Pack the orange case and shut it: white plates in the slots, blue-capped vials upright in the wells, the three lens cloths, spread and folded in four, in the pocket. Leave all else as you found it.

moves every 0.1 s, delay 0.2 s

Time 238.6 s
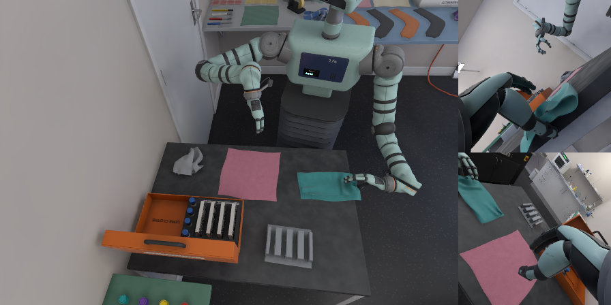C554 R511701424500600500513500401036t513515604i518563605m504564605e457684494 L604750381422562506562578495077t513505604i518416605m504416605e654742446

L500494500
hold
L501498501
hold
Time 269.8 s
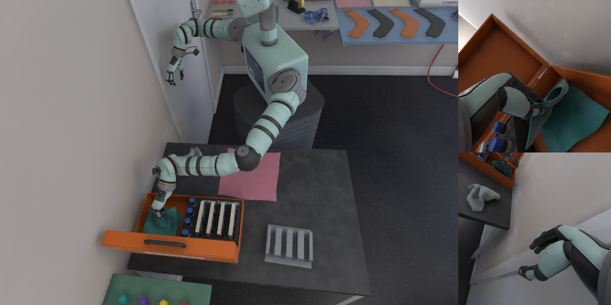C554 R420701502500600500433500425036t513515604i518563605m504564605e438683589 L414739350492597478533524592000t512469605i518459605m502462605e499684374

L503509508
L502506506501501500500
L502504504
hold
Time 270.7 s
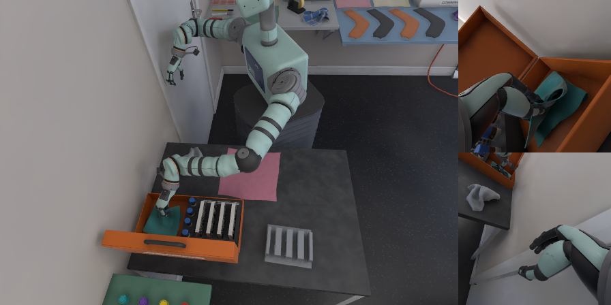C554 R420701502500600500433500425036t513515604i518563605m504564605e438683589 L415745354492598480534521592000t512469605i518459605m502462605e499687374

L502507505
hold
L501500501
hold
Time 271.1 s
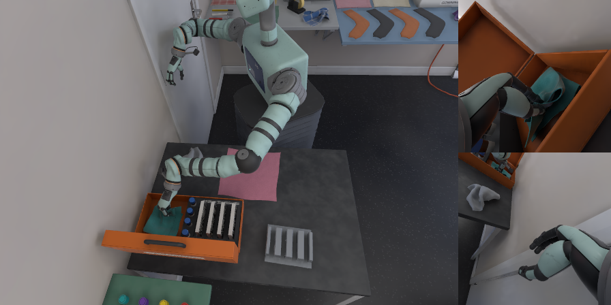C554 R420701502500600500433500425036t513515604i518563605m504564605e438683589 L416749355492598480534521592000t512469605i518459605m502462605e499689375

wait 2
Lt502483493i499507496m501501498
Lt501498497i500494500m501490500
Lt501509499i500486501m500485501
Lt501511499i500484500m501483500
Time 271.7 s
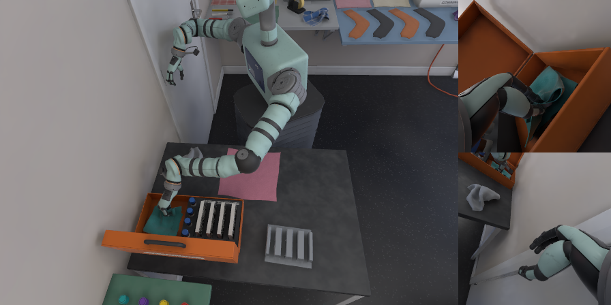C554 R420701502500600500433500425036t513515604i518563605m504564605e438683589 L416749355492598480534521592000t512469605i518458605m502461605e499689375

Lt501512501i500486500m501486500
Lt500505501i500494500m501493500
Li500499500
hold
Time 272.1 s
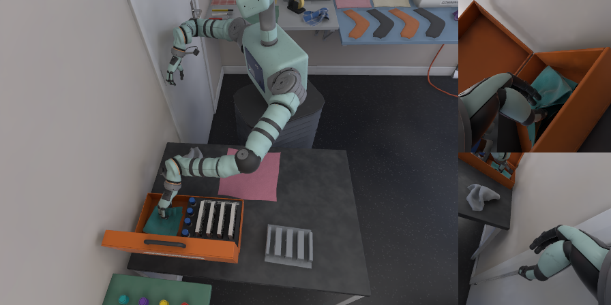C554 R420701502500600500433500425036t513515604i518563605m504564605e438683589 L416749355492598480534521592024t513479604i518442605m503443605e499689375

hold
L502497502502500499500
L502495503504500498500
L502494504505500498500
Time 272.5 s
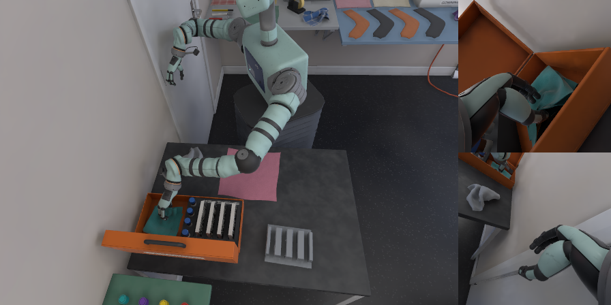C554 R420701502500600500433500425036t513515604i518563605m504564605e438683589 L416749356493598481534520592025t513479605i518442605m504442605e499689375

L503493505507500498500
L503492506508500497500e497492499
L502491506508500497500
L502490506508500497500
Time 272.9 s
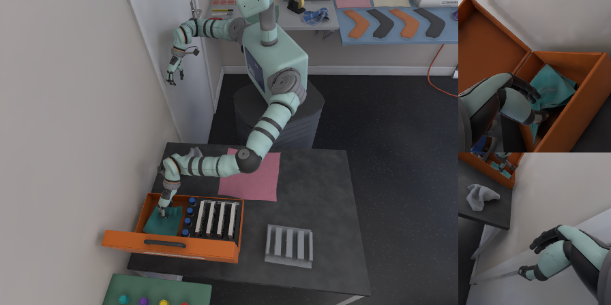C554 R420701502500600500433500425036t513515604i518563605m504564605e438683589 L417747358497600491535509593025t513479605i518442605m504442605e499686374

L503489506508500497500
L503488505507500498500
L502487505506500498500
L502487504
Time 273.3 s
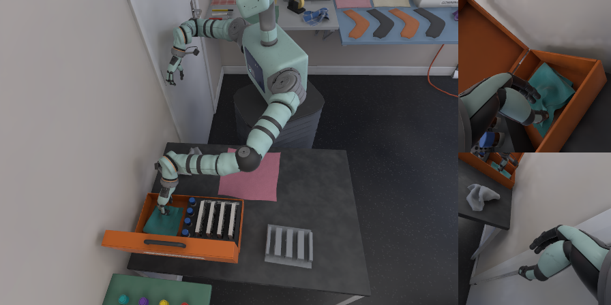C554 R420701502500600500433500425036t513515604i518563605m504564605e437683589 L417743361501600503535497594025t513479605i518442605m504442605e499683373

L502487502
L501486501
L501486500
L502486500499500500500
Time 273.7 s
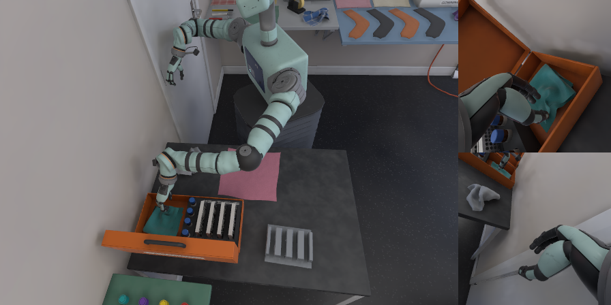C554 R420701502500600500433500425036t513515604i518563605m504564605e437683589 L418737362502600505535494593025t513479605i518442605m504442605e500681372

L501487501
L501488501499500501500
L501489500
L501491500499500500500
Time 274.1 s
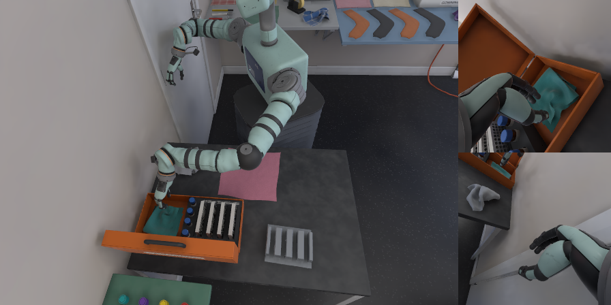C554 R420701502500600500433500425036t513515604i518563605m504564605e437683589 L418732362501600504535496594025t513479605i518442605m504442605e500679372

L501493501
hold
hold
hold
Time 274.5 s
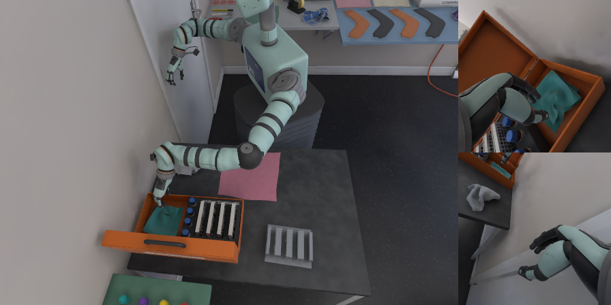C554 R420701502500600500433500425036t513515604i518563605m504564605e437683589 L418730362501600503535497594025t513479605i518442605m504442605e500677371

L501501499t500493500i500505500m500505500
L501504498
L500507498499500501500t500493500i500506500m500505500
L500510497t500495500i500506500m500505500
L500510496499500500500i500505500m500505500
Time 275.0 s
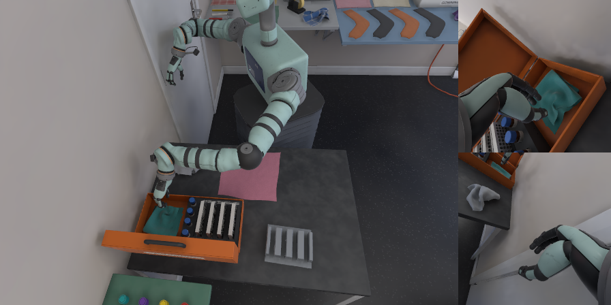C554 R420701502500600500433500425036t513515604i518563605m504564605e437683589 L418732361501600503535497594014t513473605i518447606m504446605e500679372

L500510496499500500500t500494498i500504499m500502499
L500511497499500501500t500499500i500502500m500503500
L500511497498500501500
L500510497t500502500
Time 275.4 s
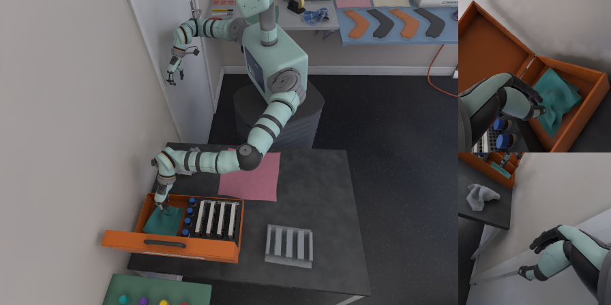C554 R420701502500600500433500425036t513515604i518563605m504564605e437683589 L417738359501600501535498594004t513468604i518452605m504450605e500682372

L501510498
L501511499
L501511500
L501511501
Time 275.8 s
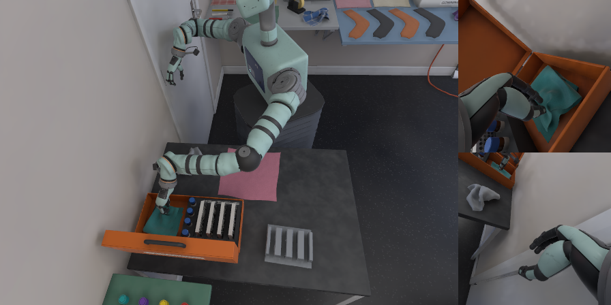C554 R420701502500600500433500425036t513515604i518563605m504564605e437683589 L417743358500600500535500594005t513470604i518452606m504452606e499684373

L502511501
L502510501
L501508501
L501505501
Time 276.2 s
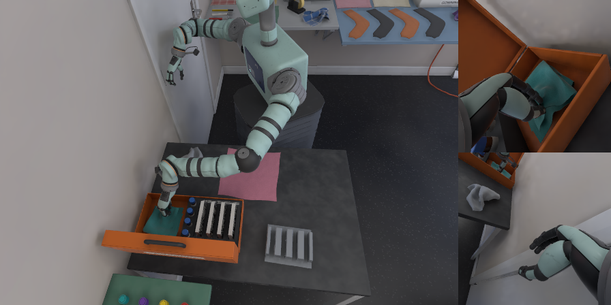C554 R420701502500600500433500425036t513515604i518563605m504564605e437683589 L417749358500600500535500594005t513470604i518452606m504452606e499687374

L501503501
L501501501
hold
hold
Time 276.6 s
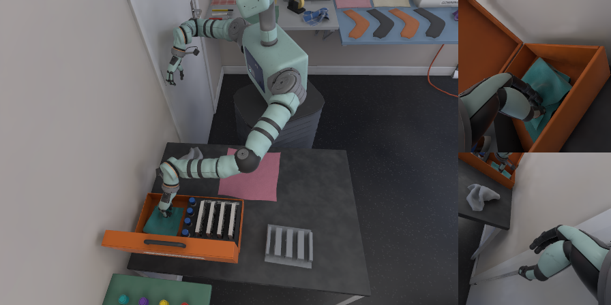C554 R420701502500600500433500425036t513515604i518563605m504564605e437683589 L417751358500600500535500594005t513470604i518452606m504452605e498688375

hold
L502492501
L502485502
L502478503e500488497
L502473504e500485496
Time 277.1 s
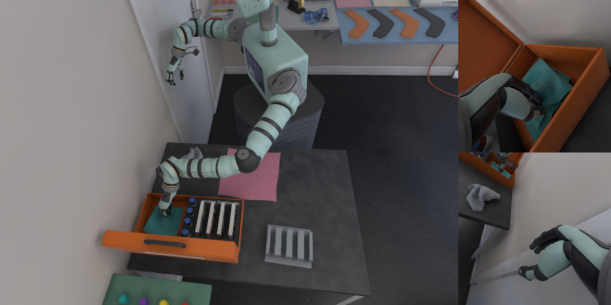C554 R420701502500600500433500425036t513515604i518563605m504564605e437683589 L417748359500600500535500594005t513470604i518452606m504452605e499687374

L503471504501500500500
L502472505502500499500
L502473504502500499500
L502477504
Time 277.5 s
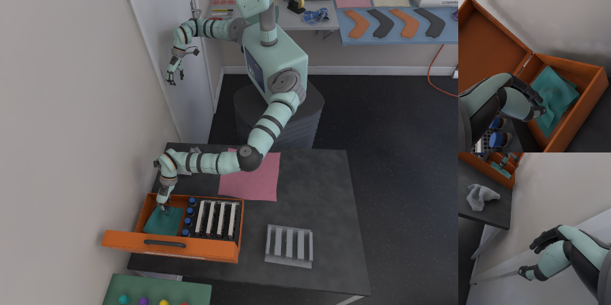C554 R420701502500600500433500425036t513515604i518563605m504564605e437683589 L417737360500600501535499594005t513470604i518452606m504452605e500681372

L502482503501500499500
L501487502
L501493501
hold
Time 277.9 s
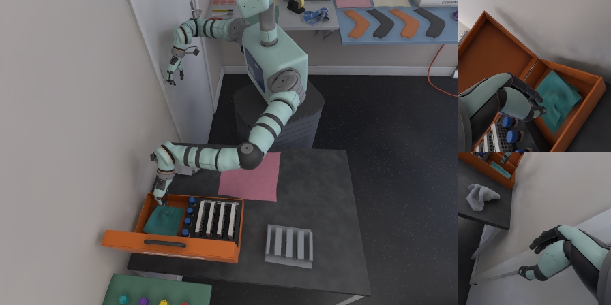C554 R420701502500600500433500425036t513515604i518563605m504564605e437683589 L418729362501600503535497593005t513470604i518452606m504452605e500677371

hold
L503493509500502501500t500502501i500497500m500497500
L505486520499505501500t500508501i500491500m500491500
L507482532498508501500t500513500i500486500m500488500
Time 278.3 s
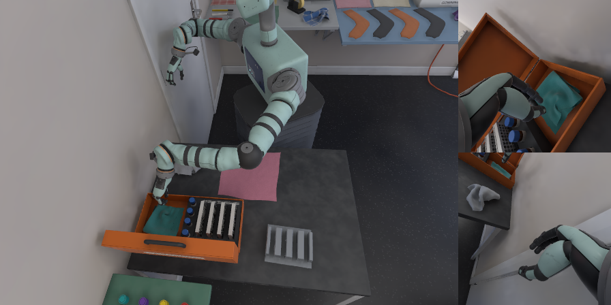C554 R420701502500600500433501425036t513515604i518563605m504564605e437683589 L418728363501600503537497593006t513470604i518452606m504452605e501676371

L508482542498509501500t500513500i500487500m500487500
L510488544499511500500
L511496545499513500500
L511502546500514500500
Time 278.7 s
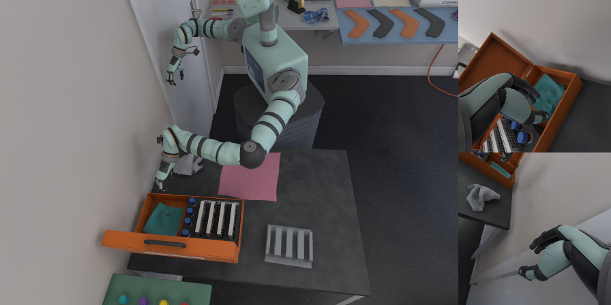C554 R420701502500600500433500425036t513515604i518563605m504564605e437683589 L421721379499600500549501587033t513483605i518438606m504438605e502673370

L512505548500513500500
L513506549500512500500
L513505549500512500500
L513505549500512500500
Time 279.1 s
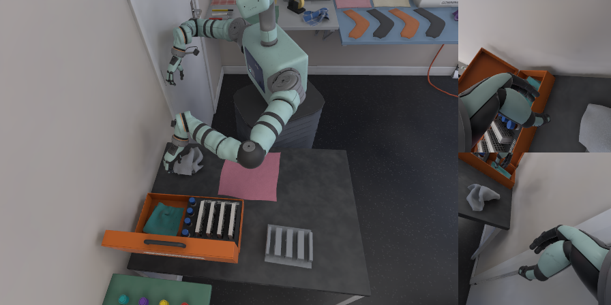C554 R420701502500600500433501425036t513515604i518563605m504564605e437684589 L426723400498600498565502576036t513485605i518437606m504436605e501675371

L513506548500512499500
L511505544500511499500
L510504537500509500500
L508502528501507500500
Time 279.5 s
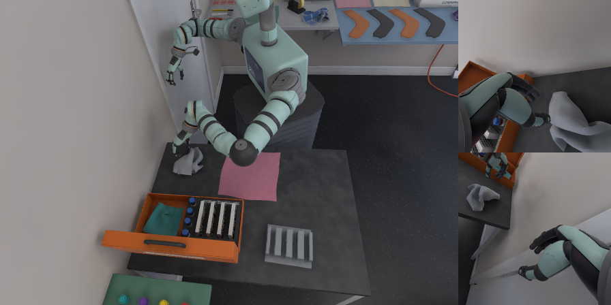C554 R420701502500600500433500425036t513515604i518563605m504564605e437683589 L431726420498600498578503563036t513485605i518437606m504436605e494677375

L506501519501505500500
L504500510
hold
L501499500500500500500
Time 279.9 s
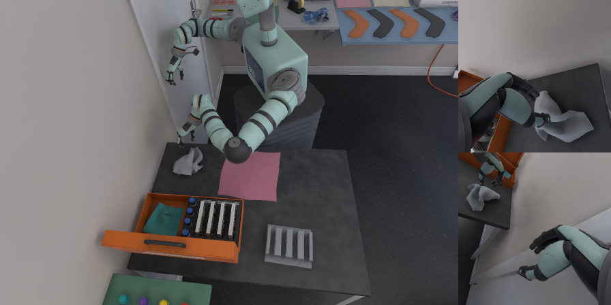C554 R420701502500600500433500425036t513515604i518563605m504564605e437683589 L434727429498600499582503557036t513485605i518437606m504436605e491679378

hold
hold
hold
L501498499
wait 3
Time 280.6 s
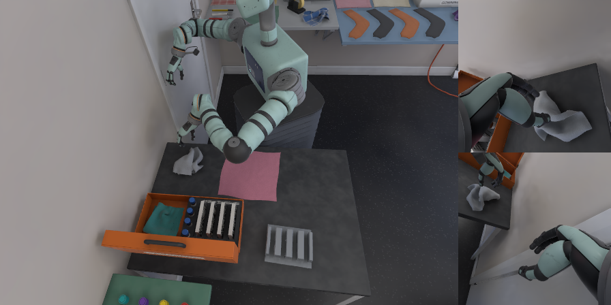C554 R420701502500600500433500425036t513515604i518563605m504564605e437684589 L434727429498600499582503557036t513485605i518437606m504436605e491679378

B497499504
B489497517
B479494534
B470491549
B463489559
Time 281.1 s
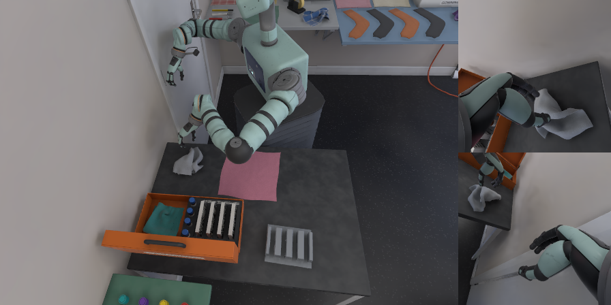C554 R421702499501600500436501423036t513515604i518563605m504564605e437683587 L438728427498600499580502560036t513485605i518437606m504436605e501678379

B460488562
B462488559
B468490551
B477493538
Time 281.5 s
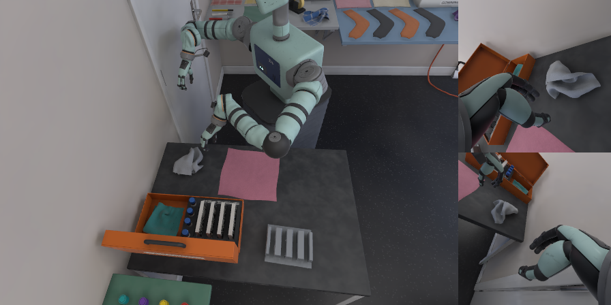C554 R438701491500600500451500413036t513515604i518563605m504564605e435683578 L466727423498600498568503573036t513485605i518437606m504436605e536679386

B488496520
B495498510
B493497517
B486494532
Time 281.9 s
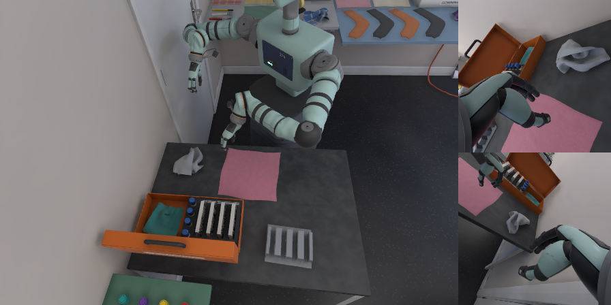C554 R445701487500600500459500409036t513515604i518563605m504564605e435684574 L480727422498600498561503579036t513485605i518437606m504436605e551679391

B480491547
B475489558
B472487565
B471486567
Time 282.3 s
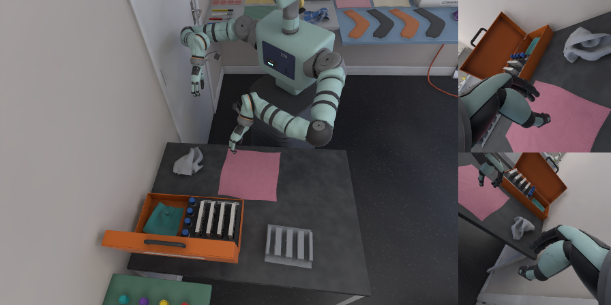C554 R452701480500600501470501405036t513515604i518563605m504564605e432683566 L494728420499600498551503586036t513485605i518437606m504436605e572678399

B472487564
L498500499 B476489558
B480491547
B486494533
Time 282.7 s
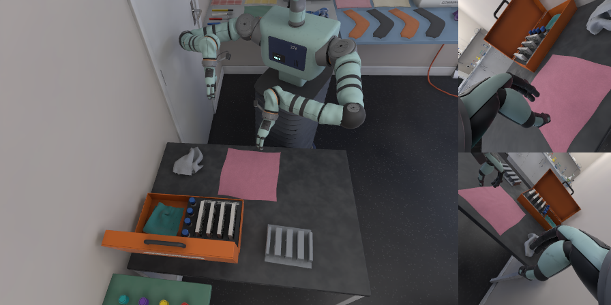C554 R467701474500600500489500401036t513515604i518563605m504564605e430684553 L520727423499600497534503594036t513485605i518437606m504436605e599679416

B493497517
hold
hold
hold
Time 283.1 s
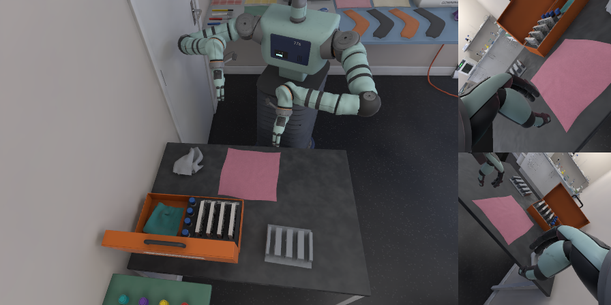C554 R474701471500600500498500400036t513515604i518563605m504564605e430684548 L531727425499600497525503597036t513485605i518437606m504436605e608679423

hold
hold
hold
hold
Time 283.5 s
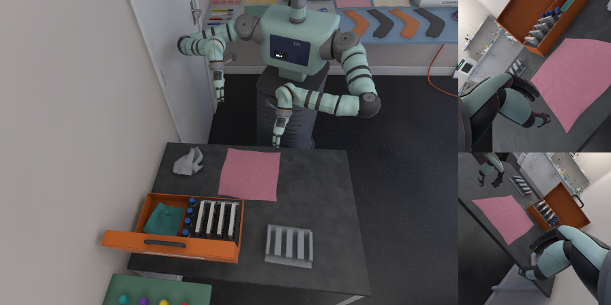C554 R473701471500600500498500400036t513515604i518563605m504564605e430683548 L531728424499600497526503597036t513485605i518437606m504436605e608679423

hold
R503505493 L501501500
R505513485500501500500 L501504501
R506521476499502500500 L501508500
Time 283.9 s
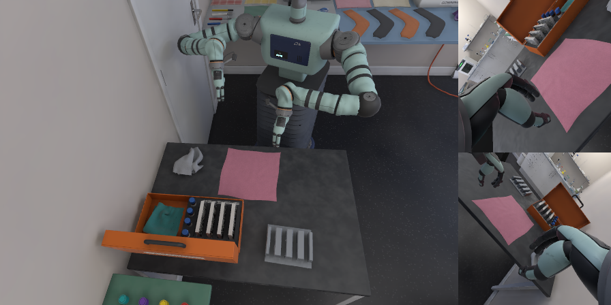C554 R473702471500600500498500400036t513515604i518563605m504564605e431685547 L531728425499600497526503597036t513485605i518437606m504436605e608679423

R507527470 L501510500
R509530467499502500500 L501511500
R509530466498502501500 L501511500
R509530467498502501500e521530476 L502511500
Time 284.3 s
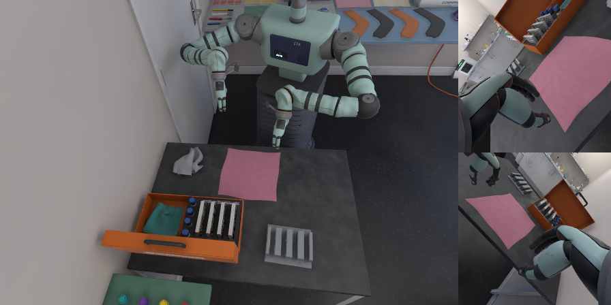C554 R476712459501600500495500400036t513515604i518563605m504564605e435695537 L531732424499600497526503597036t513485605i518437606m504436605e608682423

R508530467498502500500 L502511500
R508530467498502500500 L501512501
R508531468498502501500 L500513501
R507534473 L501516500
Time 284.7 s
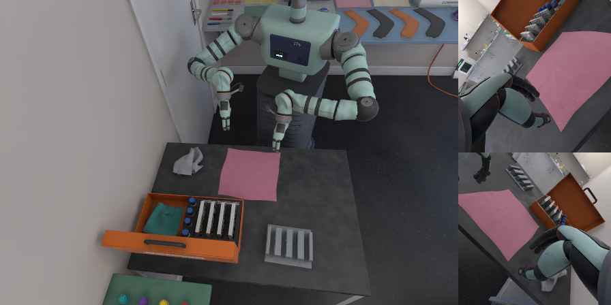C554 R478724446500600499493499400036t513515604i518563605m504564605e442703529 L531737424499600497526503597036t513485605i518437606m504436605e608685424

R506537479498501500500 L501521500
R504537489 L500522501
R502534497 L501520502
R501526500 L501516501
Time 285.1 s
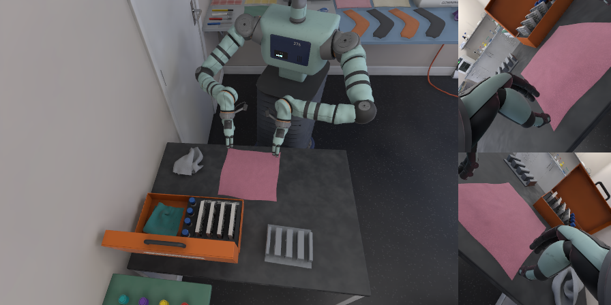C554 R482742432500600498490498400036t513515604i518563605m504564605e452714523 L531746424499600498526502597036t513485605i518437606m504436605e608692426

R501517501 L500511501
R501508501 L500505501
hold
L501499501
